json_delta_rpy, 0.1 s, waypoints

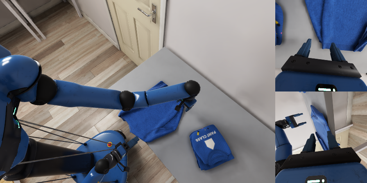R 387 74 50, 75 57 -34, -30 -16 -94, 41. L 686 253 88, -1 2 -100, -56 83 2, 64. Base. Camera 479 -71 985, -6 44 -90, 99 -6 -9

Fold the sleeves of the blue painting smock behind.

{"right": {"position": {"x": -0.9, "y": 16.8, "z": -47.3}, "rotation": {"roll": 1.8, "pitch": -4.4, "yaw": -0.1}}, "left": {"position": {"x": 6.6, "y": 13.8, "z": -46.3}, "rotation": {"roll": 2.3, "pitch": 1.4, "yaw": 0.9}}, "base": {"forward": 0.0, "left": 0.1, "turn_left": 0.0}}
